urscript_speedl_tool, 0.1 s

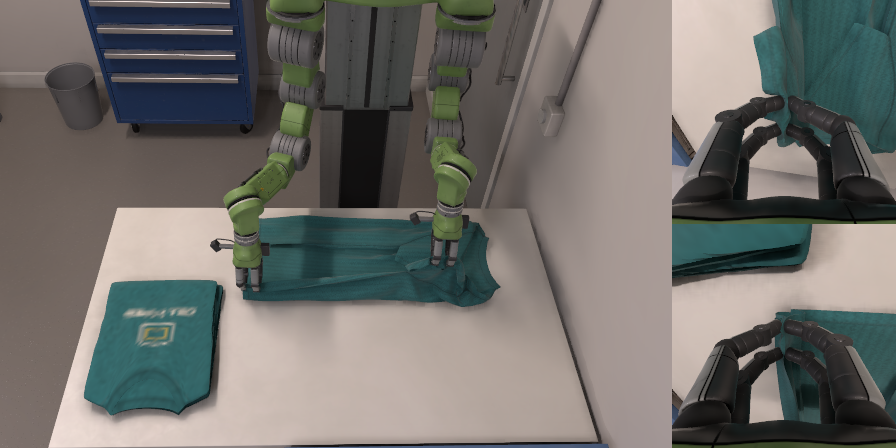R -180 1285 924, 1 98 -19, 4 18 98, 0, tips 18 -8 145, 18 7 143, -18 8 144, -18 -8 144. L 297 1201 950, 1 98 -19, 6 19 98, 0, tips 19 9 144, 18 -7 143, -18 -8 144, -18 8 144. Base. Camera 1336, 2 75 66, 100 -3 0

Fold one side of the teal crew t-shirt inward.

speedl(in_tool([-0.002, 0.026, -0.004, 0.18, -0.01, -0.01]), a=5) # right
rq_move(255) # right
set_thumb([0.000, 0.000, 0.000]) # right
set_index([0.000, 0.000, 0.000]) # right
set_middle([0.000, 0.000, 0.000]) # right
set_ring([0.000, 0.000, 0.000]) # right
speedl(in_tool([-0.002, 0.082, 0.025, 0.11, 0.04, 0.03]), a=5) # left
rq_move(255) # left
set_thumb([0.000, 0.000, 0.000]) # left
set_index([0.000, 0.000, 0.000]) # left
set_middle([0.000, 0.000, 0.000]) # left
set_ring([0.000, 0.000, 0.000]) # left
set_base([0.000, 0.000, 0.00])
